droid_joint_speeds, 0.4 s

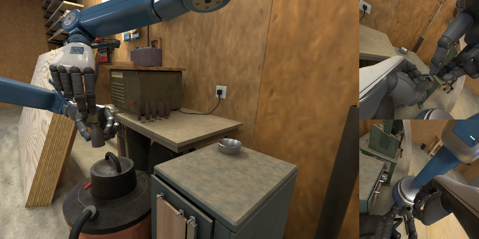R joints 77 0 -95 72 108 -103 -127, 580 113 226, -1 0 -100, -94 -35 1, 16, tips 22 44 176, 33 82 178, 10 81 178, -15 61 79, -31 59 72. L joints 45 33 -67 62 133 -79 -35, 600 105 133, -80 -45 -40, -48 88 -3, 31, tips 21 -40 177, 34 -94 178, 9 -92 177, -15 -61 80, -31 -59 72. Torso joints 400. Camera 53 -195 345, 96 5 -26, 6 -100 3

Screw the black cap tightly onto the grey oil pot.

[-0.01, 0.00, 0.00, -0.01, -0.01, 0.00, -0.01, 0.99, 0.000, 0.000, 0.000, 0.000, 0.000, 0.000, 0.000, 0.000, 0.000, 0.000, 0.000, 0.000, 0.000, 0.000, 0.000, -0.03, -0.04, 0.04, -0.07, 0.05, -0.05, -0.07, 0.88, 0.000, 0.000, 0.000, 0.000, 0.000, 0.000, 0.000, 0.000, 0.000, 0.000, 0.000, 0.000, 0.000, 0.000, 0.000, 0.000]
